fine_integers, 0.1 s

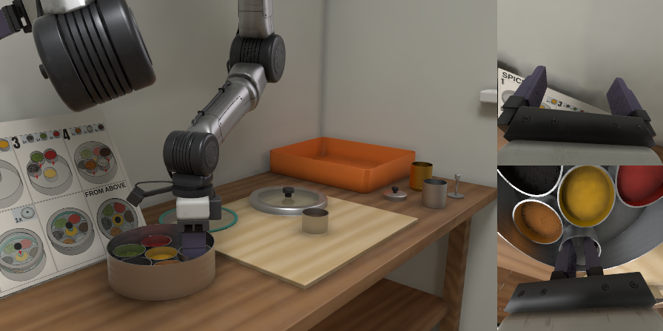R -1 -38 58, 0 0 -100, 69 -72 0, 16. L 281 80 441, 95 14 -27, 18 -98 12, 94. Base. Camera -601 572 429, 60 -76 -25, -79 -62 0
-84,-3752,5752,-29125,-11727,30,1628,28058,7966,44066,-24728,-3488,-18838,9400,0,0,0

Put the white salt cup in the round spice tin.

-84,-3752,4852,-29119,-11726,28,1900,28073,7942,44072,-24730,-3487,-18842,9400,0,1,1
